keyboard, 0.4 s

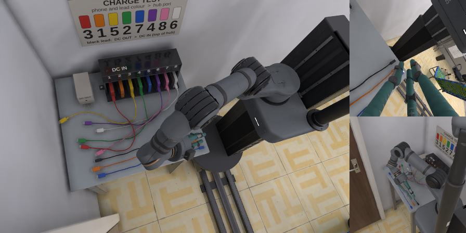R 255 860 279, 71 57 41, 49 -82 29, 23. Base. Camera 960, 16 91 39, 99 -17 0

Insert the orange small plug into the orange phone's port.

> d18 f25 s26 e11
